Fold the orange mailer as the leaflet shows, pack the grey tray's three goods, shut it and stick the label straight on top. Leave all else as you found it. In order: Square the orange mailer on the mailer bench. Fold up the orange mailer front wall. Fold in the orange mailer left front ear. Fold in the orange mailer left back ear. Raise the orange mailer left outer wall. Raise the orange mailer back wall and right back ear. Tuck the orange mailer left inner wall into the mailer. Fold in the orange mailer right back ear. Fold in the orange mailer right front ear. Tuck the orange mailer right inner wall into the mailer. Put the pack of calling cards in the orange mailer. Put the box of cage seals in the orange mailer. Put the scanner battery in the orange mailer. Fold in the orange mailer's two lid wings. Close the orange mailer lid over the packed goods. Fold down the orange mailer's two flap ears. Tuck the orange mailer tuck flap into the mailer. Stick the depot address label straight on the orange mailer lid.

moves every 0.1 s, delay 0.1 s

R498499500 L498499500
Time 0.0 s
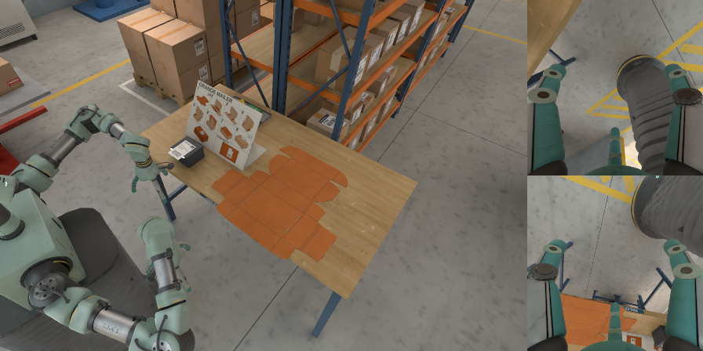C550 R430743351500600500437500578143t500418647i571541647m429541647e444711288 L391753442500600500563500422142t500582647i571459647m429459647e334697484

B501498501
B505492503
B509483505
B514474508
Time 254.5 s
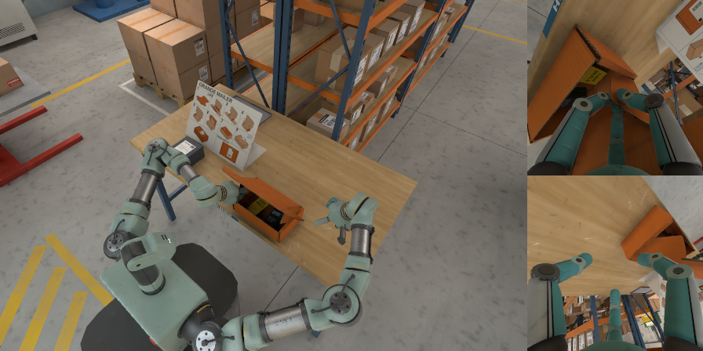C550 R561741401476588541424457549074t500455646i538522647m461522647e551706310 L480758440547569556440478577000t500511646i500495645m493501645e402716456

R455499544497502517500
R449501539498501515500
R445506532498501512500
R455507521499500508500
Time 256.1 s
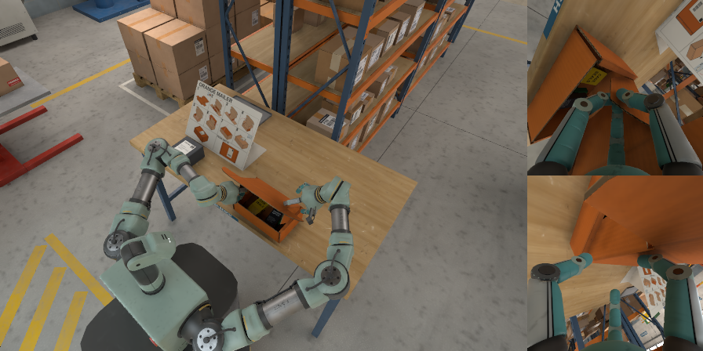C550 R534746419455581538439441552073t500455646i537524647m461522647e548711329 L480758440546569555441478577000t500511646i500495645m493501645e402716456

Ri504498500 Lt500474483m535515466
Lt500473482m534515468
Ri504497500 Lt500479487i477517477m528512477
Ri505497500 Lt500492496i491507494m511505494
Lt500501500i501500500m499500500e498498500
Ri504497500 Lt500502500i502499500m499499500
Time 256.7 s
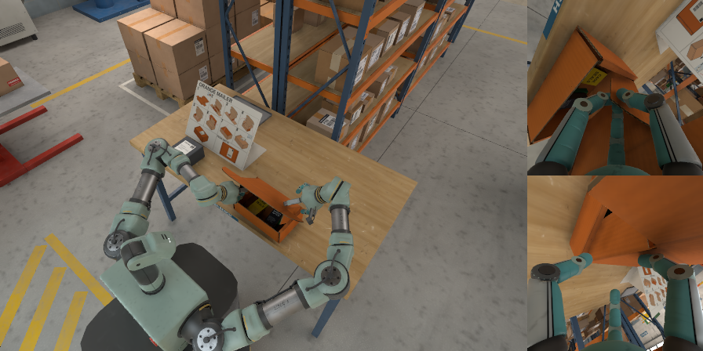C550 R534746419454581538439441553074t500455646i538524647m461522647e548711328 L480758440546569555441478578000t500511646i500495645m492501645e402716456

L499498499t500502499i502499499m498498499
Ri503497500 Lt500502499i503499499m497498499
Lt500511500i514494501m490491501
Lt500522499i522491502m483486502
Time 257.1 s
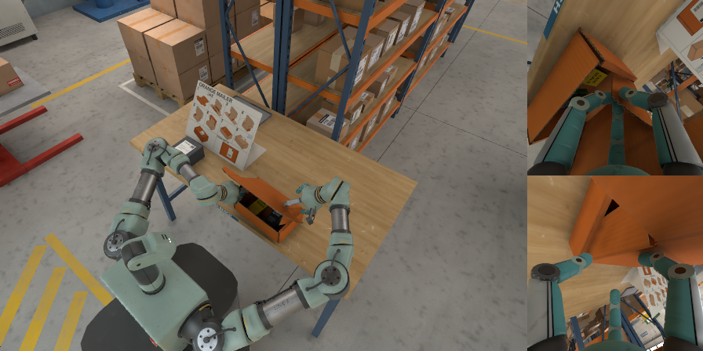C550 R534746419454581538439441553075t500455646i539523646m461522647e548711328 L480758440546570555441478578007t500516647i504493645m490499645e402715455

Lt500531498i527488502m478484502
Lt500529497i524489500m479486500
Lt500510500i516492500m486490500
Lt500498502
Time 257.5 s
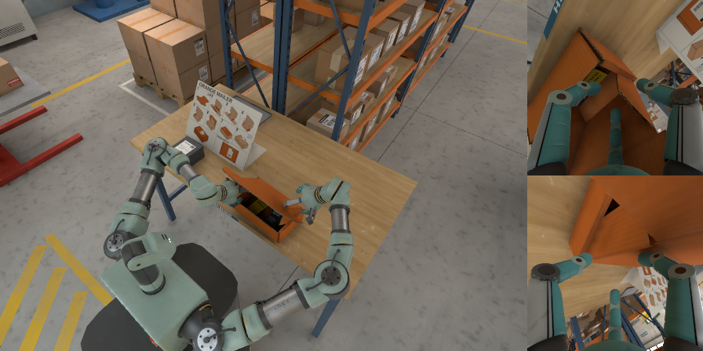C550 R534746419455581538439441553075t500455646i539523646m461522647e548711328 L480758440546570555441478578063t500547645i530482647m468483647e402715456

Lt500494502
hold
L499498498i501500500e499497500
L498497497e499495499
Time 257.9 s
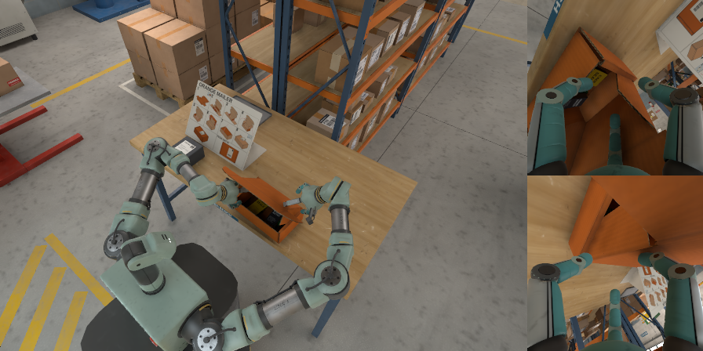C550 R534746419455581538439441553075t500455646i540523646m461522647e548711328 L480758440546570555441478578074t500546647i538477647m462478647e402715455

Ri502497501 L496494496
L493490492
L490485489
Ri501498500 L488481485
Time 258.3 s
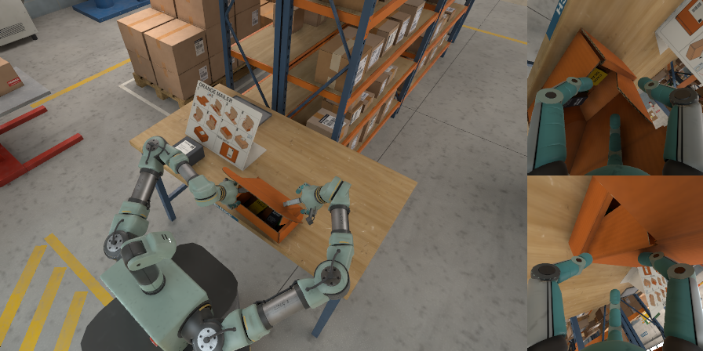C550 R534746419454581538439441553075t500455646i540522647m461522647e548711328 L479757439546570555441478578074t500545647i539477647m461478647e401712455

L484480484499500500500
L472488494497500500500
Ri501498500 L458500506495500500500
R498499500 L449508515493500500500
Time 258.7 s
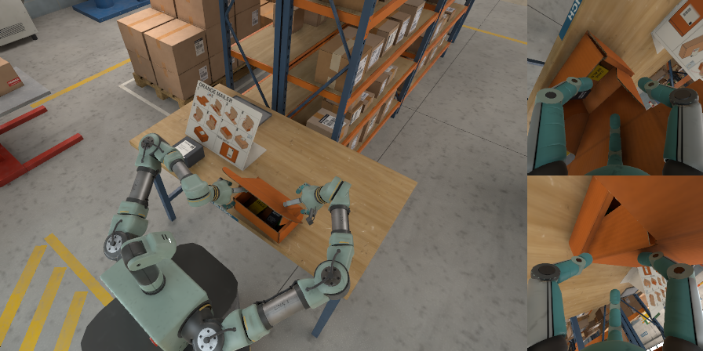C550 R534746419454581538439441553074t500455646i539522647m461522647e548711328 L473750434546570554441479578074t500545647i539477647m461478647e398708454

L448509519492499500500
Ri501499500 L451502524490499500500
Ri501500500 L454495529489499500500e424525494
L456490533488500500500e428524488
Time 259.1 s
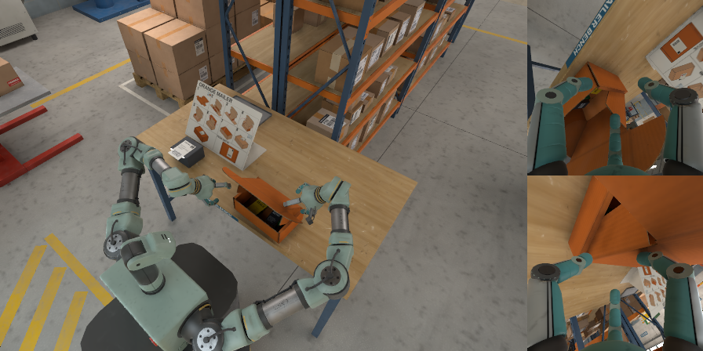C550 R534746419455581538439441553074t500455646i539521647m461522647e548711329 L455753441546575547441487579074t500545647i539477647m461478647e374717457

Ri501501500 L457489534488500500500e436524485
L457489534488500500500e445519482
L459489532488499500500e455514482
Ri501501500 L472491521e473508488
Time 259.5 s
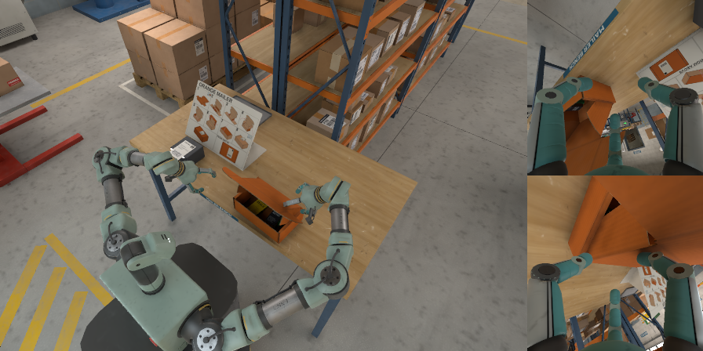C550 R534746419455581538439441553074t500455646i539521647m461522647e548711329 L441751452546581536441498580074t500545647i539477647m461478647e348725452

L487495509
Ri501501500
Ri501501500 L501499498500500500500
hold
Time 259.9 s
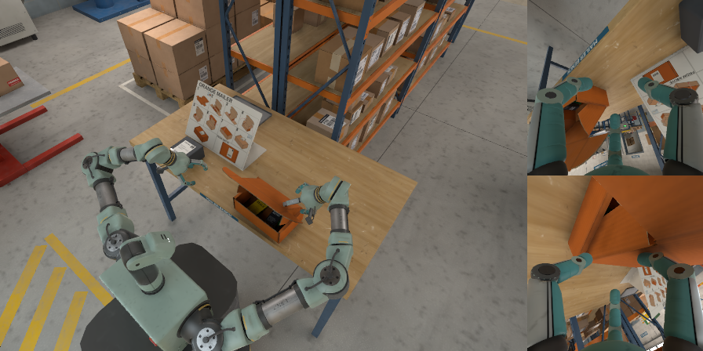C550 R534746419455581538439441553074t500455646i539522647m461522647e548711329 L432749460546584529440505580074t500545647i539477647m461478647e341727449

hold
hold
hold
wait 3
R494509490500502500500
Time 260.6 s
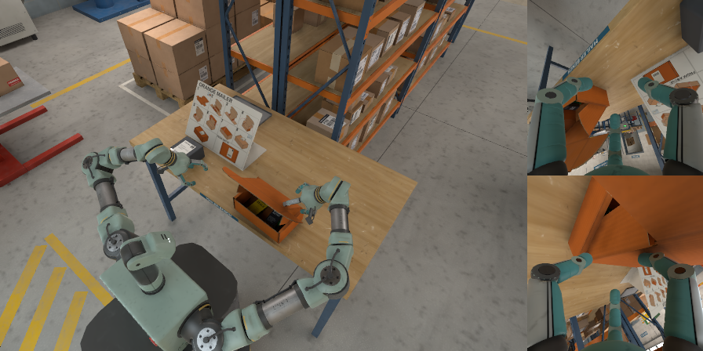C550 R534746419455581538439441553074t500455646i539523646m461522647e548711329 L432749459546584529440505580074t500545647i539477647m461478647e341727449

R489519483500504500500
R486528479
R487531482
R488533486
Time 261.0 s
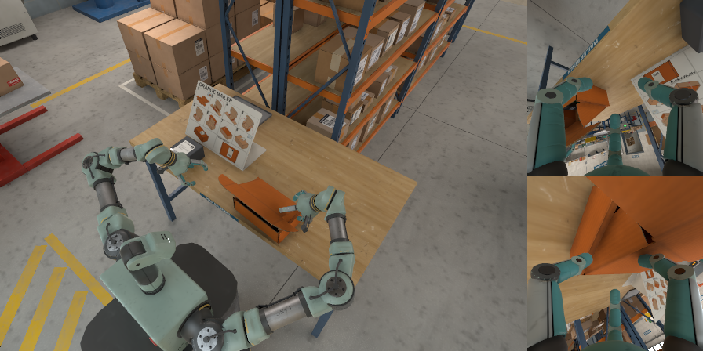C550 R531752415456581539441441555074t500455646i537524646m461522647e551714322 L432749459546584529440505580074t500545647i539477647m461478647e341727449

R490534489i503498501
R493532491i503497501
R495528493i504497501 L500498499
R497518496
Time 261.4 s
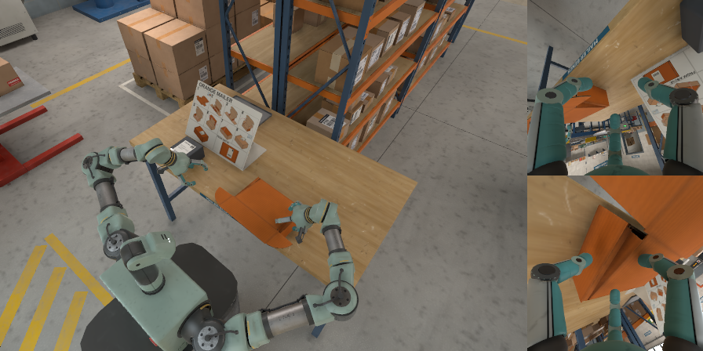C550 R527764411456581539441441555074t500455646i538524647m461522647e554721317 L432749459546584529440505580074t500545647i539477647m461478647e341727449

hold
Ri501499500
hold
Ri500499499
L501499499499500501500t500504500i504498500m496498500
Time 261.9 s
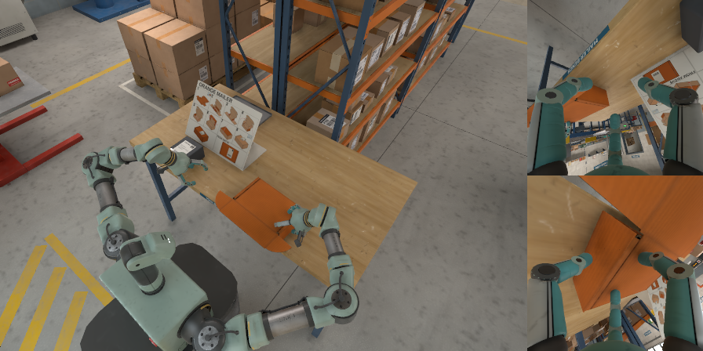C550 R527769410456580540441441555075t500455646i540522647m461523647e555723316 L432748459546584529440505580074t500545647i539477647m461478647e341727449

L506499498496498506500t500511500i510494500m490494500
L512499497491496511500i509495500
R500500499 L516499497489494515500
L517499497487494516500
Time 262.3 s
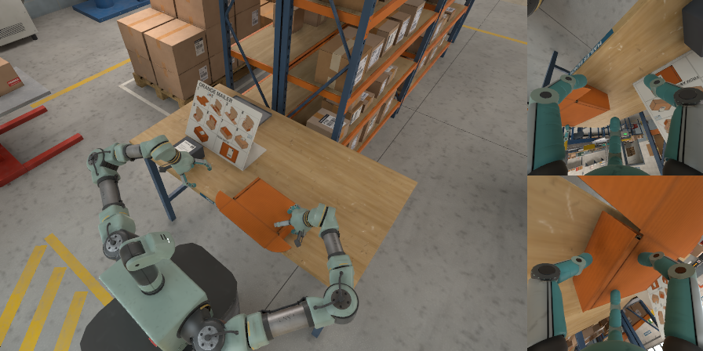C550 R527769410456581540441441554075t500455646i540522646m461523647e555723316 L434749459538589524437505578093t500555647i547473647m453473647e346725451

Ri499500500m501498499 L516499496488494516500
Rm501497500 L515499496488494516500
Ri499500501 L515500496488494516500
L517500496488494515500
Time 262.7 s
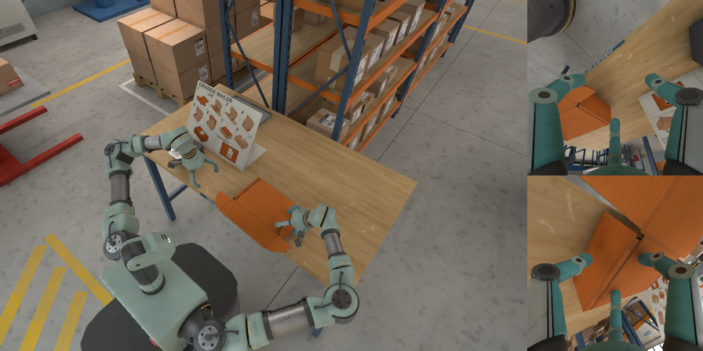C550 R527769410456581540441441554076t500455646i540523646m461524646e555723316 L440749457516598512431503572096t500556647i548472647m452472647e362717455

L522502490490495512500
Ri499499500m501496500 L529504482493497509500
L536507472
L542509466
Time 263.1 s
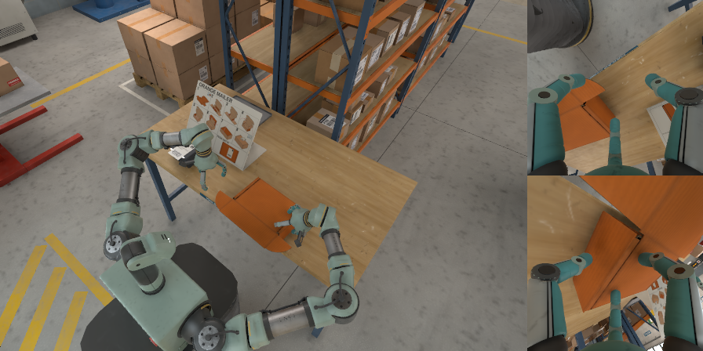C550 R527769410456581540441441554075t500455646i539523647m461524647e555723316 L448751453501600500426501568096t500556647i548472647m452472647e378712456

L545511462500500500500
Rm502496500 L545514461
Rm502495500 L543518462
L539521465
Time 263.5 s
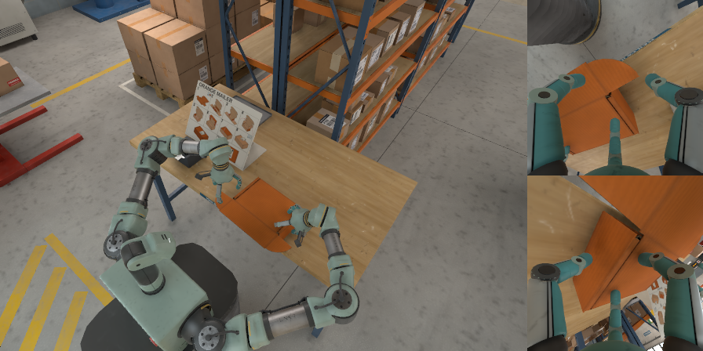C550 R527769410456580540441441554075t500455646i539523647m460524647e555723316 L462755441500600500426500568096t500556647i548472647m452472647e396713456

L525521476
Ri499498500 L511517488
L501514497
L499513500
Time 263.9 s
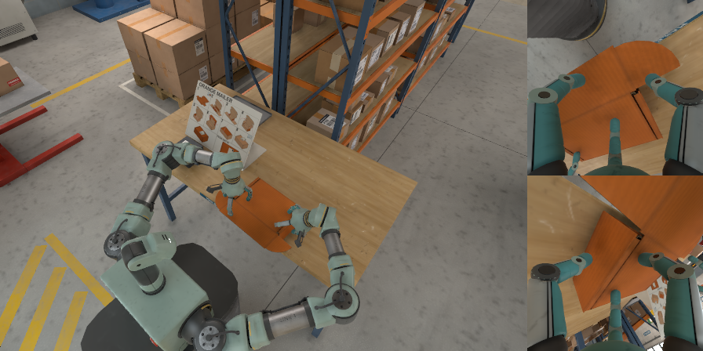C550 R527769410456580540441441554075t500455646i539523647m461524647e555723316 L473763431500600500426500568096t500556647i548472647m452472647e409719455

Rm502494499 L499509500
hold
hold
hold
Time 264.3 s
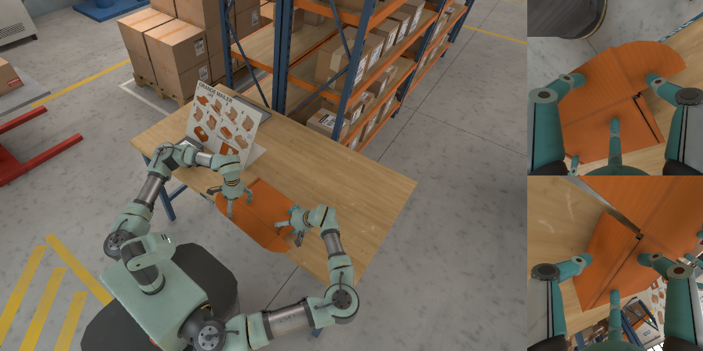C550 R527769410456580540441441554074t500455646i539522647m461522646e555723316 L473765431501600500426501568096t500556647i548472647m452472646e408721455

R500494498t500496500i503501500m498497500
R498487496499501499500t500489501i511505500m491502501
R492481493495501494500i511506500m490503501
R484480491491500489500t500494500i507505500m493506500 Li500499500
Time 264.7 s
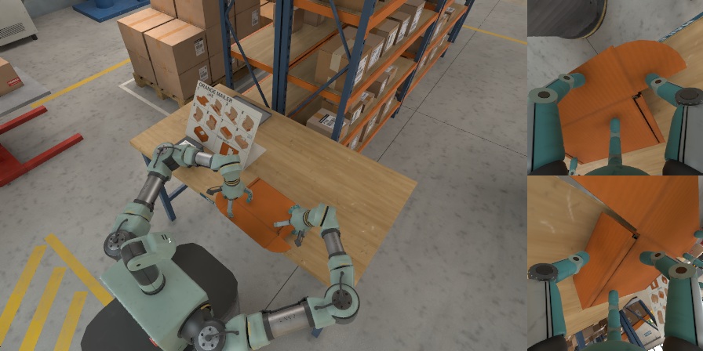C550 R526766409457581539441442555086t500448647i545525647m456522647e555722316 L473766431501600500426501568095t500556647i548472647m452472646e408721455

R479482490488500486500m497505499 Lm499499501
R478484489487500486500i500501500
R479487489487500485500m500502500 Lm499499501
R479490489486500485500
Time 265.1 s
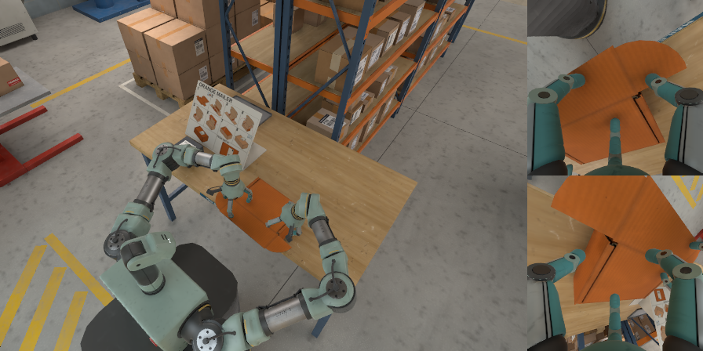C550 R520761405471592526432461563096t500444647i549528647m451528646e551711320 L473765431501600500426501568096t500556647i548472647m452472647e408721455

R479493490487500485500 Lm498499501
R479496490487500486500
R479502489487500486500e474473526
R479509488487500486500e475478526 Lm498499500
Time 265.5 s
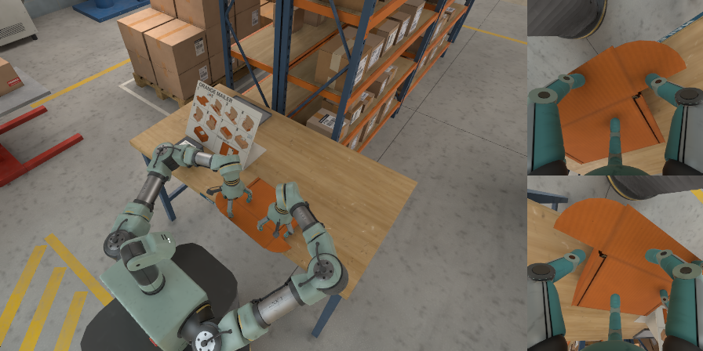C550 R513759401489599510427485567096t500445647i549528647m451528647e543699328 L473765431502600500426501568096t500556647i548472647m452472647e408721455

R485512491491500490500
R493513495
R499513498 Lm498499500
R500512499
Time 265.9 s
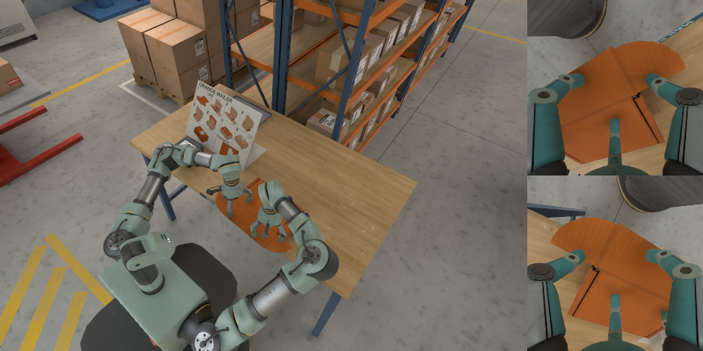C550 R508764398500600500427500568096t500445647i549528647m451528647e537693335 L473765431502600500426501568096t500556647i548472647m452472647e408721456

R500508499
R499504499
hold
hold
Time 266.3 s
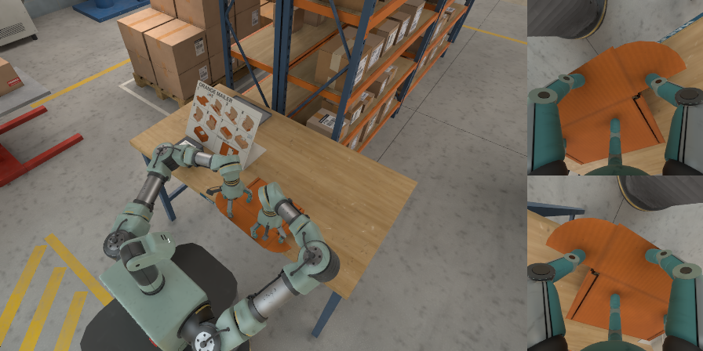C550 R508765398500600501427499568096t500444647i549528647m451528646e537695335 L473766431501600500426501568096t500556647i548472647m451472646e408721456

R500504499502500505500 L499503501496500497500
R500506498506500508500 L498504501492500493500
R501507498508500511500 L498505502490500491500m498499501
R501507498509500512500 L498505501489501490500
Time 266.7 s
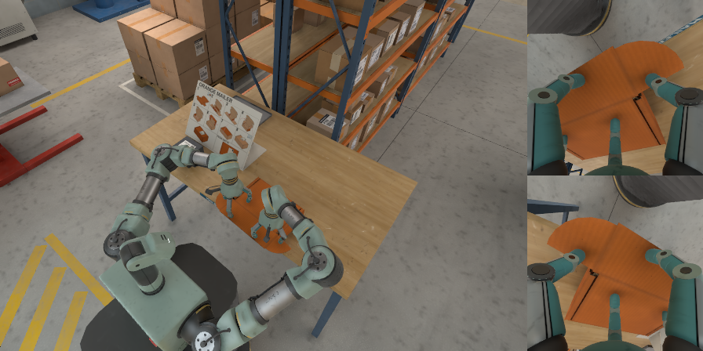C550 R508766398495600507427491568096t500444647i549528647m451527646e540697332 L473766431507600495427509567096t500556647i548472647m451472646e406724457

R501508498510500514500m500502501 L498506501488501489500
R500508498511500515500 L498507501487500487500t500499500
R500509498510499514500t500499500 L498507501487500487500
R499509498510499514500m499503501 L498507500488500488500
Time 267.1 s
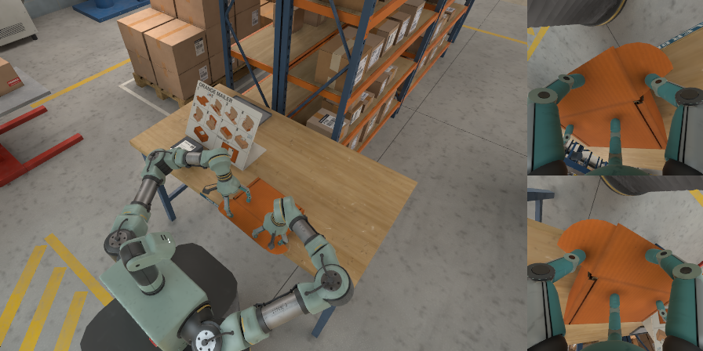C550 R509767398480596521430470565096t500445647i549528647m452527646e548705323 L473767431522596481430529565096t500556647i548472647m450472647e398734459

R499508499510499514500 L499507500488500488500m500499500
R499508499510500514500 L499507500488500488500
R499508500509500513500m501500501 L500507500488500488500i499501500
R499507500509500512500 L500506499489501489500t500496500i494504500m505504500
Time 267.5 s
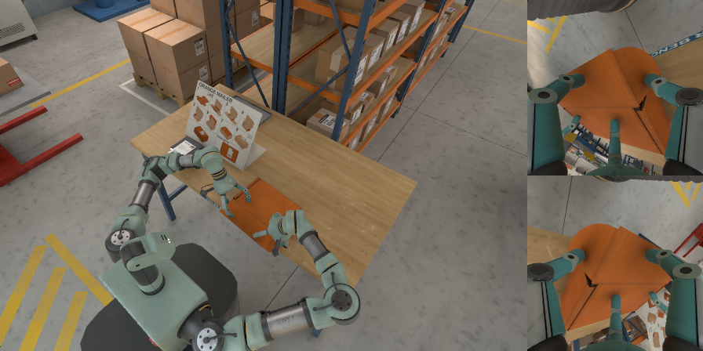C550 R508769398465587534436451559099t500443646i549528647m450531647e553716314 L473769431537587468436549559097t500556647i548472647m450470647e389745460

Rt500501501i499499500m500498501 Lt500494500i492505500m507505500
R499503499502499505500t500505500i494497500m505494500 Lt500494500m508505500
R498502499500499502500t500507500i492495500m507493500 L499501499499500500500t500495500i495503500m508506500
Li498502500m507505500
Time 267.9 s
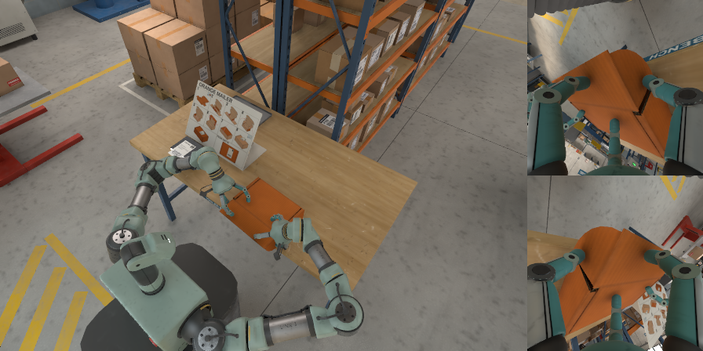C550 R508770399458581541440441555095t500445647i546527647m451531647e556722308 L474770431544581461441558555088t500552647i541476647m452471647e384751460

Rt500506500i496497500m508492500
Li499501500m505505500
Rt500505500 Li500500499
Rm507493500 Lt500498500i501500500m504504500
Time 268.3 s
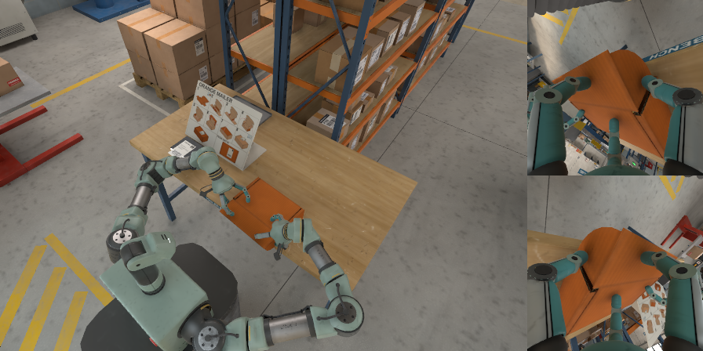C550 R508770399457581541441441555090t500449647i542525647m452531647e556723308 L474770431544581461441559555086t500551647i541476647m453471646e384752460

Rt500503500i498499500m506494500 Lm503504500
hold
Ri499499499m505494500 Lt500499500
R499502499499500499500t500501499i500500499m504495500 L499501498501500501500i501500500
R499503499501500498500t500501500i501500500 L499501498505500501500
R499504499503500496500 L499502498508500501500
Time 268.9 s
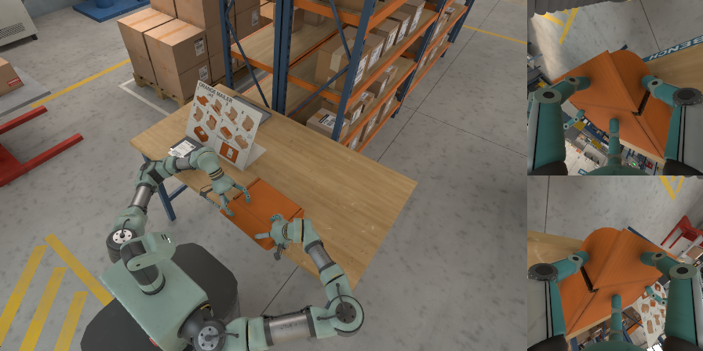C550 R508770399458581541440441555089t500450647i542525646m452531646e556723308 L473770431544581461441559555087t500551647i541476647m453470646e384752460

R499505499505500495500t500501500 L499503499509500499500i501500500m503504500
R498505499505500495500 L499503499507500497500
Rm503495501 L499503499
R499503500502500500500i501500500 L499502499500500498500
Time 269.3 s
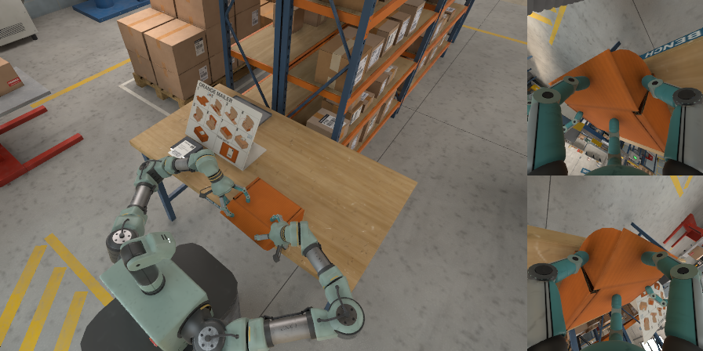C550 R508771399462580546437441551089t500449647i543526647m452531646e556723306 L473771431546583469442554561088t500551647i542475647m453471646e384751460

R499504500503499504500 L500503499497501497500
R499505500505499507500 L500504499495501495500
R499505500507499508500t500501500 L500504499493501493500
R499505501507499508500 L500504499493501493500
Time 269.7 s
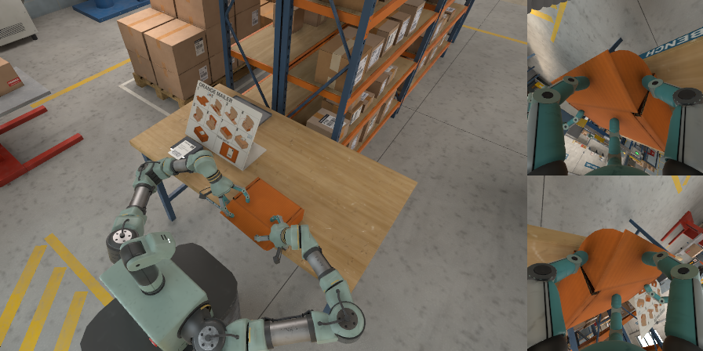C550 R508772399461578549438439548090t500449646i543526646m452530647e557726304 L474771431548581468444557560087t500551647i542475646m453471646e382753460

R498504501506499507500 L501504499494501494500
R497504502504499506500 L501503498496501496500
hold
R496503502499500500500 L502502497500501500500
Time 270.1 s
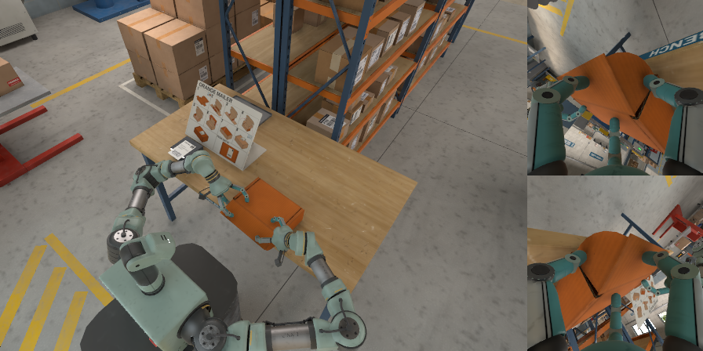C550 R509772399454570554443430543091t500447646i544526647m453529647e558731300 L473771432554575462449565556088t500553646i543475647m454472646e378757459

R496501502494500495500 L501500497504500505500
R496499501491501491500e496477519 L501499497507499509500
R497497501489501491500e494473523 L501497498507499511500
R498497500489501494500 L500497498505499511500
